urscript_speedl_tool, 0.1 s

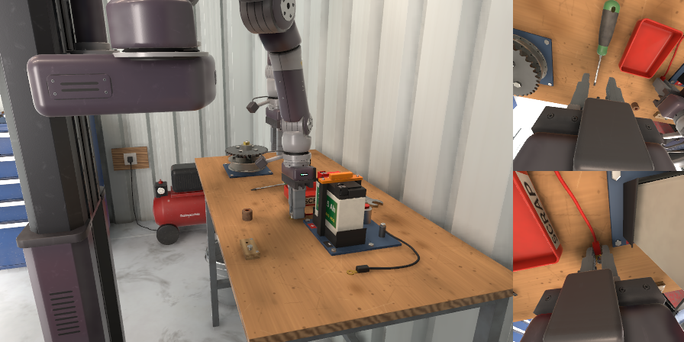R 98 380 831, 2 99 -10, 26 -10 -96, 15. L 63 271 1044, 0 100 0, 32 0 -95, 34. Base. Camera 395, 0 31 95, 100 1 0

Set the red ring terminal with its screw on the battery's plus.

speedl(in_tool([0.000, 0.000, 0.000, 0.00, 0.00, 0.00]), a=5) # right
rq_move(222) # right
speedl(in_tool([0.000, 0.000, 0.000, 0.00, 0.00, 0.00]), a=5) # left
rq_move(164) # left
set_base([0.000, 0.000, 0.00])
